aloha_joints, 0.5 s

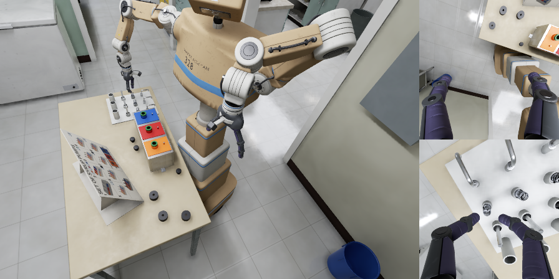R joints 55 84 -118 89 -28 -2 52, 150 -574 92, -1 2 -100, 74 68 0, 31, tips 0 -24 146, 0 23 146. L joints -9 147 26 126 -54 47 -110, 286 330 518, 0 0 -100, 0 -100 0, 126, tips 0 75 146, 0 -74 147. Torso joints 664. Base. Camera 688 586 1093, -49 -39 -78, -71 70 10
[-0.152, 2.558, 0.450, 2.196, -0.943, 0.814, -1.917, 1.00, 0.000, 0.075, 0.146, 0.000, -0.074, 0.147, 0.965, 1.467, -2.051, 1.560, -0.491, -0.034, 0.910, 0.24, 0.000, -0.024, 0.146, 0.000, 0.023, 0.146, 0.664, 0.000, 0.000, 0.000]

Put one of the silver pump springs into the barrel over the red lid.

[-0.152, 2.558, 0.450, 2.196, -0.944, 0.814, -1.917, 1.00, 0.000, 0.075, 0.146, 0.000, -0.074, 0.147, 0.936, 1.452, -2.064, 1.533, -0.439, -0.032, 0.909, 0.25, 0.000, -0.024, 0.146, 0.000, 0.023, 0.146, 0.664, 0.000, 0.000, -0.001]
